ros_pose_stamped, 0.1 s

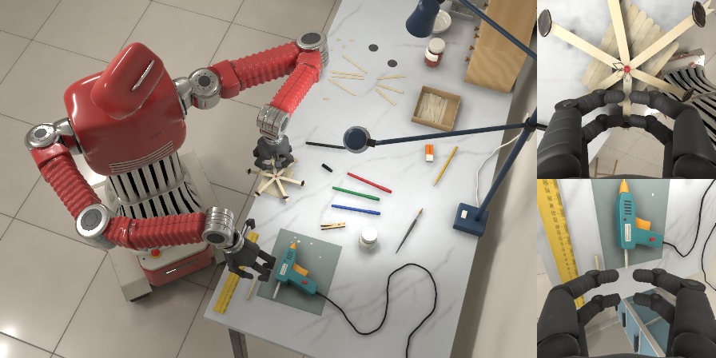R 684 163 114, 31 31 -90, 63 64 44, 16, tips 18 -16 131, 18 16 130, -18 16 131, -18 -16 130. L 334 363 16, 0 0 -100, -27 -96 0, 4, tips 18 11 130, 18 -10 131, -18 -10 131, -18 11 131. Camera 1314 -70 1767, -46 20 -86, 41 91 -1
right_pose: {position: {x: 0.6840, y: 0.1628, z: 0.1141}, orientation: {x: 0.372, y: 0.901, z: 0.207, w: 0.085}}
right_gripper: {position: 0.0161}
right_thumb: {thumb_x: 0.0184, thumb_y: -0.0165, thumb_z: 0.1310}
right_index: {index_x: 0.0184, index_y: 0.0157, index_z: 0.1304}
right_middle: {middle_x: -0.0184, middle_y: 0.0164, middle_z: 0.1310}
right_ring: {ring_x: -0.0184, ring_y: -0.0162, ring_z: 0.1304}
left_pose: {position: {x: 0.3335, y: 0.3627, z: 0.0158}, orientation: {x: -0.990, y: 0.138, z: 0.001, w: 0.000}}
left_gripper: {position: 0.0044}
left_thumb: {thumb_x: 0.0184, thumb_y: 0.0106, thumb_z: 0.1305}
left_index: {index_x: 0.0184, index_y: -0.0099, index_z: 0.1307}
left_middle: {middle_x: -0.0184, middle_y: -0.0100, middle_z: 0.1306}
left_ring: {ring_x: -0.0184, ring_y: 0.0106, ring_z: 0.1308}

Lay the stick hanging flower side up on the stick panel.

right_pose: {position: {x: 0.6842, y: 0.1627, z: 0.1139}, orientation: {x: 0.372, y: 0.901, z: 0.206, w: 0.085}}
right_gripper: {position: 0.0165}
right_thumb: {thumb_x: 0.0184, thumb_y: -0.0166, thumb_z: 0.1310}
right_index: {index_x: 0.0184, index_y: 0.0158, index_z: 0.1303}
right_middle: {middle_x: -0.0184, middle_y: 0.0165, middle_z: 0.1310}
right_ring: {ring_x: -0.0184, ring_y: -0.0163, ring_z: 0.1303}
left_pose: {position: {x: 0.3335, y: 0.3633, z: 0.0045}, orientation: {x: -0.990, y: 0.139, z: 0.000, w: -0.001}}
left_gripper: {position: 0.0000}
left_thumb: {thumb_x: 0.0184, thumb_y: 0.0048, thumb_z: 0.1271}
left_index: {index_x: 0.0184, index_y: 0.0001, index_z: 0.1253}
left_middle: {middle_x: -0.0184, middle_y: 0.0000, middle_z: 0.1247}
left_ring: {ring_x: -0.0184, ring_y: -0.0013, ring_z: 0.1238}
